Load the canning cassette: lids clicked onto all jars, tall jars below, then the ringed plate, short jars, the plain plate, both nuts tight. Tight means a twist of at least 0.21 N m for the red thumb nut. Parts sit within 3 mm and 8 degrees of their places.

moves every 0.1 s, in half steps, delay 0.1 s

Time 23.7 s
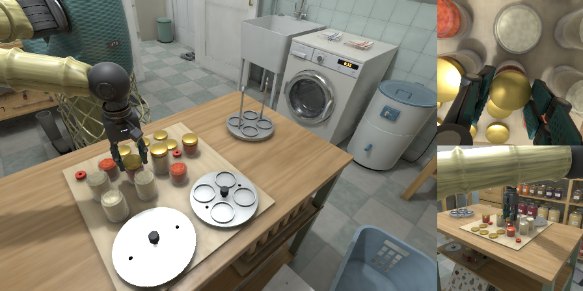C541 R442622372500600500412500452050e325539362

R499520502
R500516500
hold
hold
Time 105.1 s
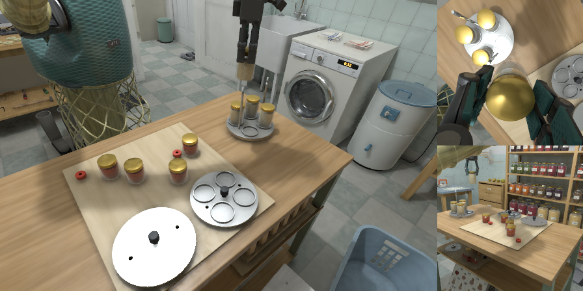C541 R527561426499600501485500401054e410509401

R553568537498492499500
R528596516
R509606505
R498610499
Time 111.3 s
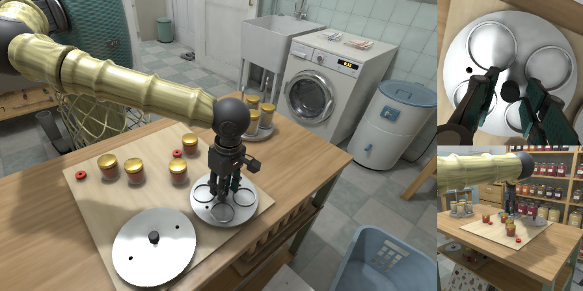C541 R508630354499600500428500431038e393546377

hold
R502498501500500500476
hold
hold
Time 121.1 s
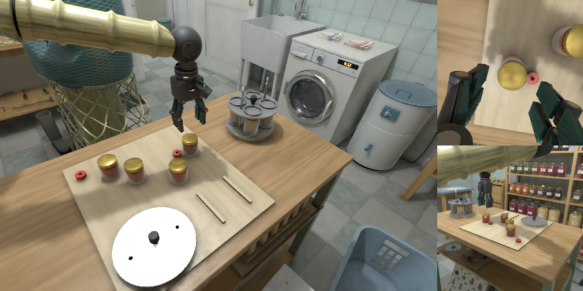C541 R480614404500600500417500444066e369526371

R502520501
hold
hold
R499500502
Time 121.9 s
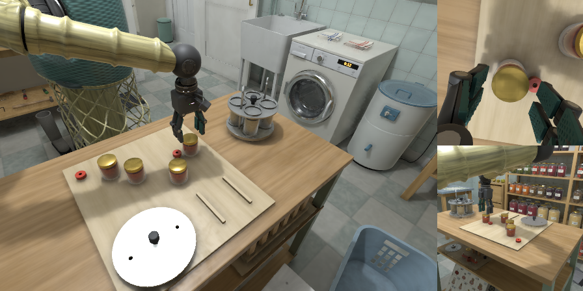C541 R480622404500600500417500444066e370529370

R500536500
R500532500
R502524501
R502512501
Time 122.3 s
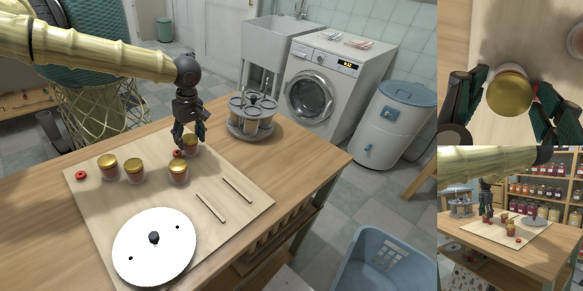C541 R480629404500600500417500445066e371532370

hold
hold
R499498502500500500480
hold
hold
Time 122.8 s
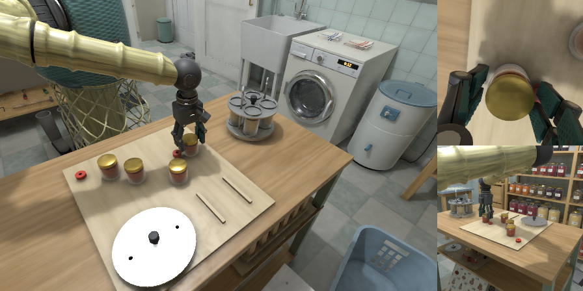C541 R480629404500600500417500445061e371532370

hold
R502494501
R502472501
R503446505
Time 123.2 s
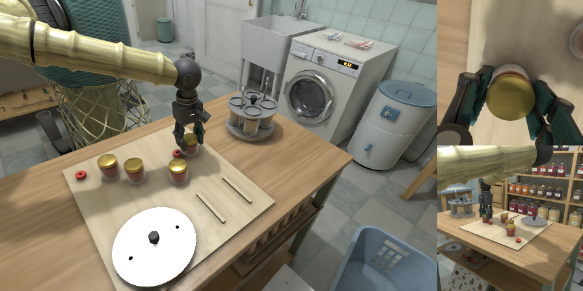C541 R480628404499600500417500445054e371531370

R508416512
R517404520
R532404530
R543414542
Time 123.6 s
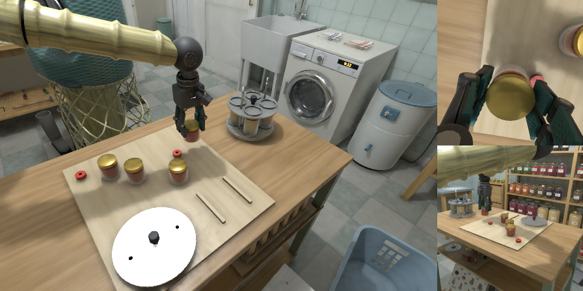C541 R483611407500600500417500445054e372522373

R554426551
R560434559
R564440561
R565442562
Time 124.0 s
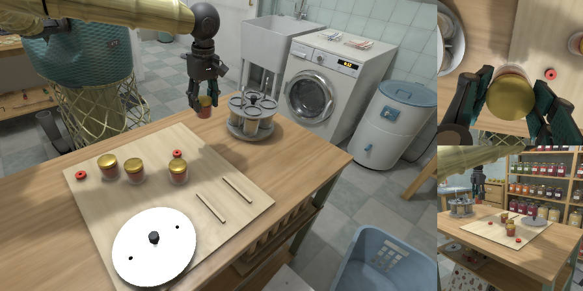C541 R495595418499600500417500445054e385515381

R564442564
R565442562498502499500
R565444562
R565444562
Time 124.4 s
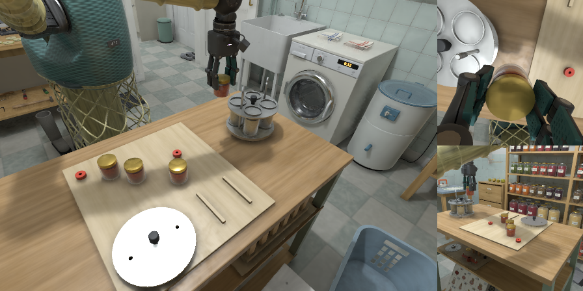C541 R509582432499600500416499445054e399509392

R562444563
R564444561
R565444562
R567454564
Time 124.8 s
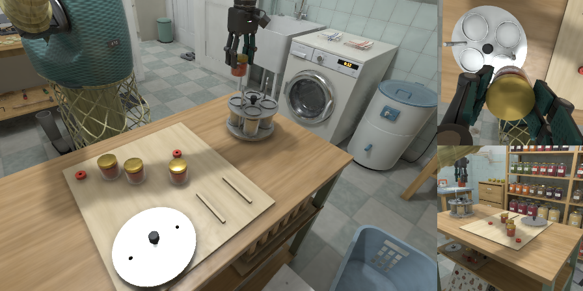C541 R523570445499600500416499445054e413505405

R567482567
R559518557500502497500
R537562536
R517592514
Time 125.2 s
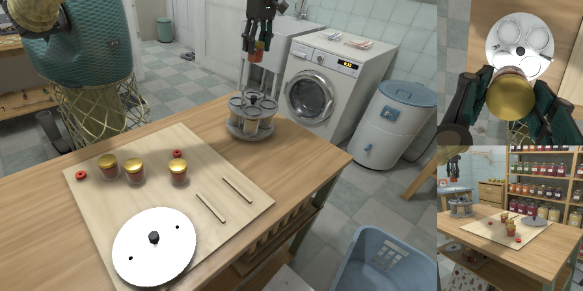C541 R537569458500600500416500446054e425508416

R504604501
R500598500
R499576502
R497548500500500500500
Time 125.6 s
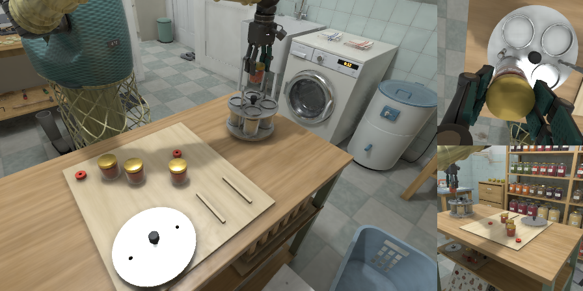C541 R538591459500600500416500446054e428518414

R497520500
hold
hold
hold
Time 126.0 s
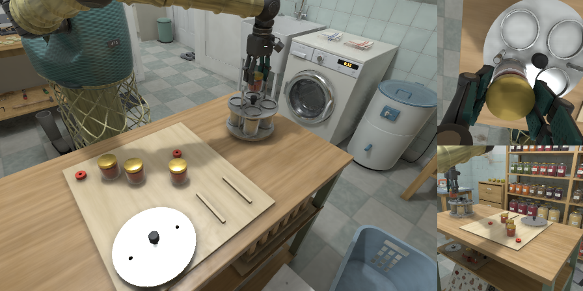C541 R538595459500600500416500446054e428519414

R499518502
R497538500
R499540502
R500526500
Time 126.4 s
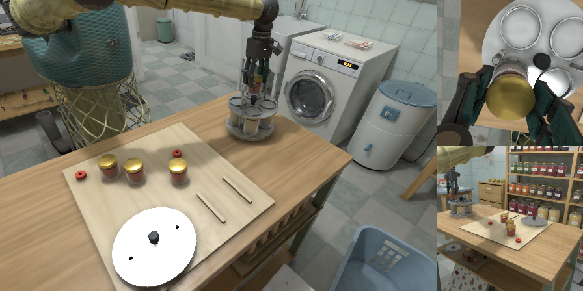C541 R538601459500600500416500446054e429522413

R499512502
hold
hold
hold
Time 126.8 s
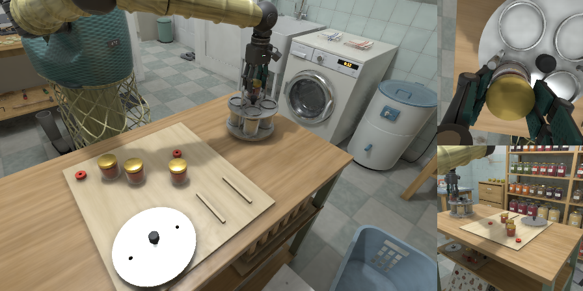C541 R538603459500600500416500446054e429523413

R500500500500500500510
R500500500500500500508
hold
hold
R500488500
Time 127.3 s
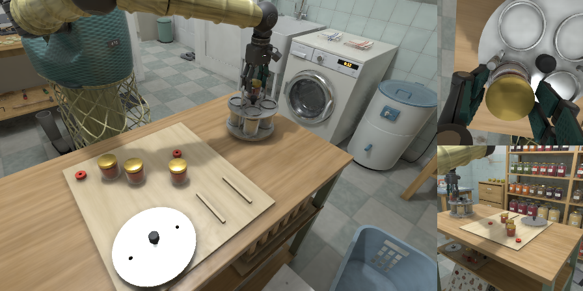C541 R538603459500600500416500446062e429523413

R500464500
R498434499
R497410497
R487406484500500500504
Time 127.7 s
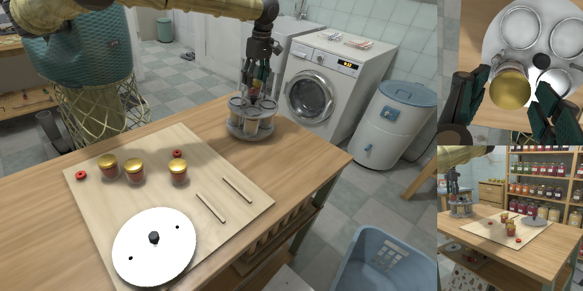C541 R537593459500600500416500446062e427517414

R471416463500498500500
R454446440
R444484424500498500500
R440514419502496501500
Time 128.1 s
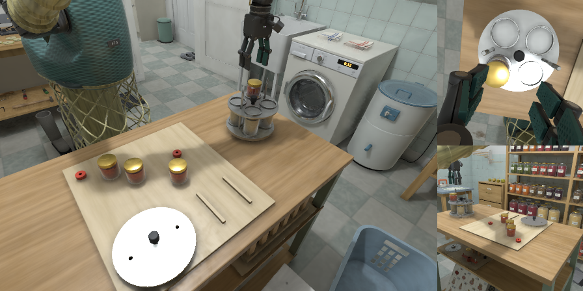C541 R530578449501600500416501445066e416511405

R440528419500496503500e435504440
R439532417
R439530417499498502500
R439532417500496500500
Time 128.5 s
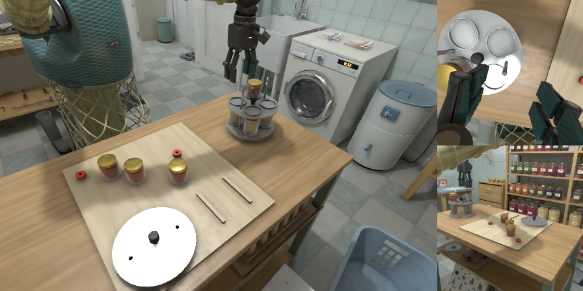C541 R517584431500600500418500443066e402513392

R440534419
R440532419502498501500
R440530419499496502500
R439530417
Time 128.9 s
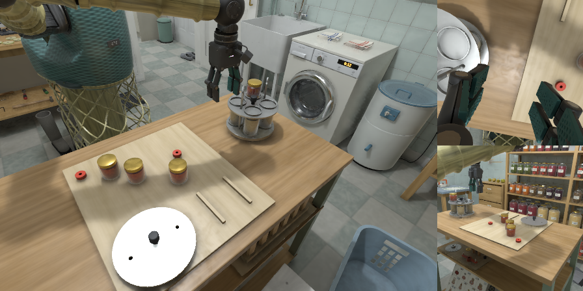C541 R504591413500600500419501441066e387517381

R440530419500498500500
R440530419500498500500
R440532419500496500500
R439534420
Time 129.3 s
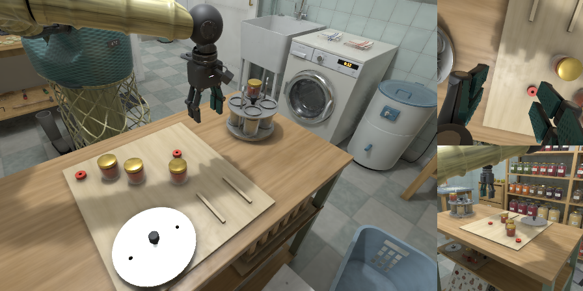C541 R490598395501600500420501440066e371522373

R441536421499498502500
R445544425499498502500
R453560435
R465564452500498500500
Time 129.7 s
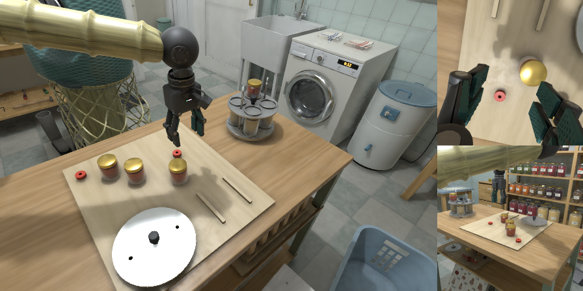C541 R478608378500600500421500438066e359528368

R481556476
R494538492
R498516499
hold
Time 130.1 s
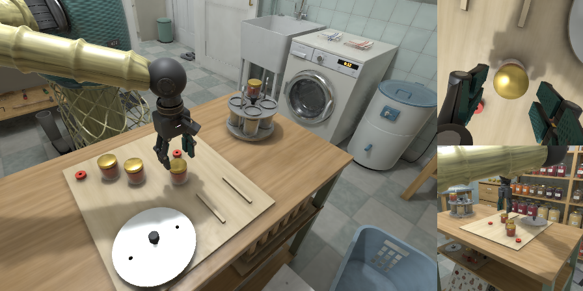C541 R474618373500600500422500437066e357532366

hold
hold
hold
R503498503
